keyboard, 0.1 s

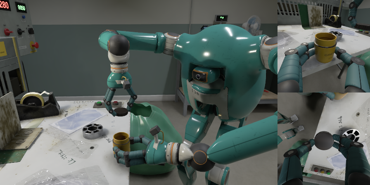R -69 293 635, 0 100 -1, -90 -1 -44, 44, tips 0 -32 145, 12 30 147, -12 30 147. L -52 354 488, -92 14 38, 38 -1 93, 45, tips 0 34 145, 12 -28 146, -12 -28 146. Camera 381, 0 33 94, 100 1 0

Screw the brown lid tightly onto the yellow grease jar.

R> d2 r3 s21 q7 x15 L> x15
